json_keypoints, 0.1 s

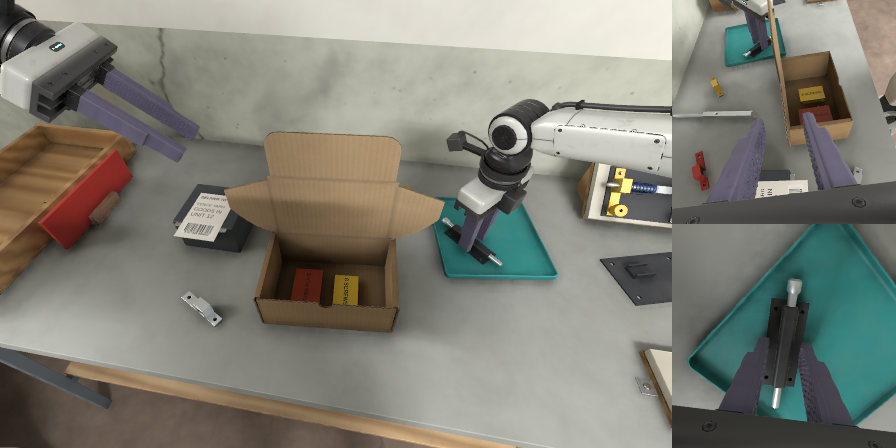R 580 -233 845, 6 -7 -100, 64 -76 9, 33. L 515 247 1093, 0 -77 -64, -100 0 0, 40. Base. Head 4 48. Camera 148 6 1353, 66 5 -75, 8 -100 0
{"right": {"points": [573.2, -224.2, 964.7, 563.3, -212.9, 842.7, 597.1, -253.0, 847.6]}, "left": {"points": [514.5, 338.7, 1170.4, 484.5, 246.7, 1093.3, 544.6, 246.6, 1093.4]}, "base": [0.0, 0.0, 0.000], "head": [0.078, 0.846]}

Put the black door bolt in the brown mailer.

{"right": {"points": [573.0, -224.4, 964.7, 573.8, -225.5, 844.3, 586.6, -240.8, 846.2]}, "left": {"points": [514.4, 338.9, 1170.5, 484.3, 246.9, 1093.4, 544.4, 246.8, 1093.6]}}
